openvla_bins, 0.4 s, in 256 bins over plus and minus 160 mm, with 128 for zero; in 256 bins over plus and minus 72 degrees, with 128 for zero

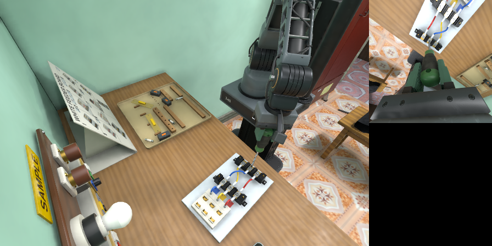R 242 33 613, -4 71 70, -100 -7 2, 31. Base. Camera 1484, 0 -70 -72

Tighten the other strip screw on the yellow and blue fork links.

127 128 128 128 65 62 59 128 128 128
